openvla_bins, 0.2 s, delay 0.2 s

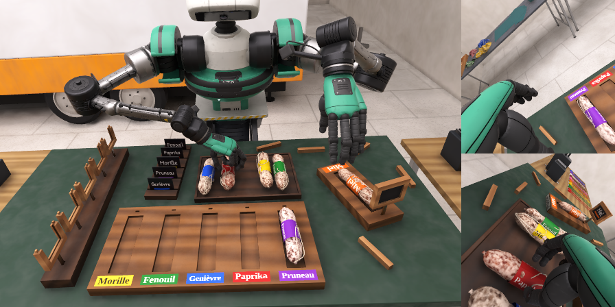R -7 40 1009, 13 81 57, 99 -10 -8, 42, tips 16 19 124, 24 76 125, 6 76 125, -10 40 66, -22 39 59. L 209 -24 670, 5 82 57, 0 -57 82, 96, tips 15 12 123, 21 -106 124, 4 -106 125, -13 -107 122, -28 -104 102. Base. Camera 1485, -5 -82 -57

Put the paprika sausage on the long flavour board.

128 129 129 128 128 128 114 128 128 128 128 128 128 128 128 128 128 128 128 128 128 128 128 128 128 128 128 128 255 128 128 128 128 128 128 128 128 128 128 128 128 128 128 128 128 128 128
